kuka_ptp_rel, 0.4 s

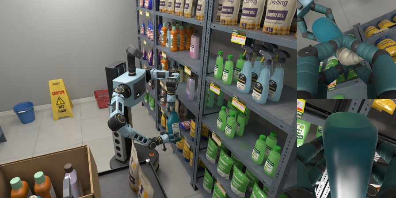R joints 71 62 -120 98 -129 -40 79, 487 -145 797, 52 85 -9, -80 45 -40, 50, tips 19 -31 130, 19 35 131, -19 34 131, -19 -32 131. L joints 96 -2 -79 76 92 -102 9, 433 -88 975, 2 1 -100, -34 94 0, 0, tips 21 -1 127, 19 -8 131, -19 2 126, -19 7 131. Torso joints 610. Camera 918 -1348 1772, -42 78 -46, 89 46 -4

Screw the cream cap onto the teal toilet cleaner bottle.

R: PTP_REL {A1 0.02, A2 0.02, A3 0.00, A4 -0.08, A5 -0.11, A6 -0.05, A7 0.14}
R: GRIP(35.2)
L: PTP_REL {A1 -0.11, A2 0.01, A3 0.25, A4 0.11, A5 -0.29, A6 -0.33, A7 -5.68}
L: SET_index({index_x 0.0, index_y 1.8, index_z -1.8})
